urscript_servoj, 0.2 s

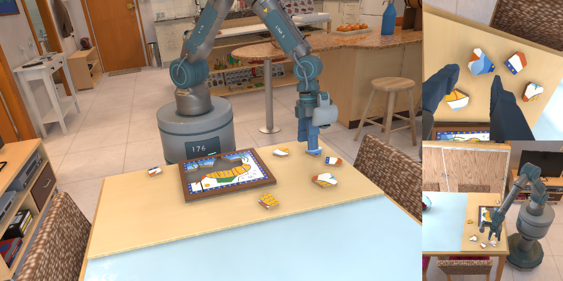R joints -39 33 109 -13 30 142, 481 322 807, 18 -1 -98, 98 -4 18, 63. Torso joints 81. Base. Camera 1309 -118 1295, -89 12 -43, 19 98 -11
servoj([-0.6720, 0.5820, 1.9004, -0.2295, 0.5316, 2.4719])
rq_move(76)
set_torso([0.081])
set_base([0.000, 0.000, 0.0000])

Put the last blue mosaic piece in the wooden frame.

servoj([-0.6946, 0.6158, 1.8478, -0.2524, 0.5742, 2.6379])
set_base([0.000, 0.000, 0.0002])
